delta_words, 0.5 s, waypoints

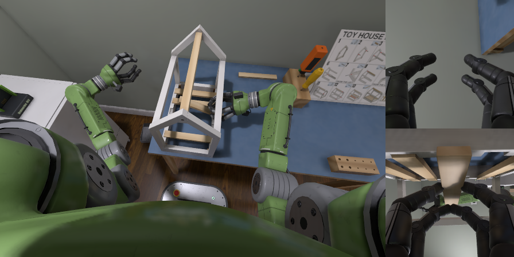R 79 538 358, -89 45 9, -11 -1 -99, 23, tips 18 -15 146, 18 24 146, -18 6 142, -18 -4 142. L -261 492 559, 74 0 68, 0 100 0, 40, tips 18 28 146, 18 -28 146, -18 -28 147, -18 28 147. Base. Camera 643, 0 90 44, 100 0 0

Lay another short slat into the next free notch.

R left 41 up 1 away 6 tipaway 0 close 15t500527486i501459479m500474484r500524484 L up 1 open 1t500501500i500500500m500500500r500500500 B500500500
